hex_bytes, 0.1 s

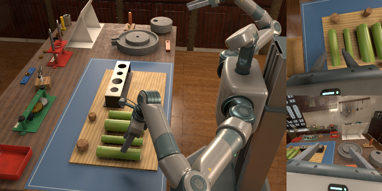R 273 639 1686, -95 31 0, 8 24 97, 128. L -77 897 833, -37 93 4, 12 0 99, 64. Base. Camera 996, 0 61 79, 100 0 0

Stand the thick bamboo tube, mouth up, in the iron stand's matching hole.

8008008008008008000007DF800883800800800802800800800
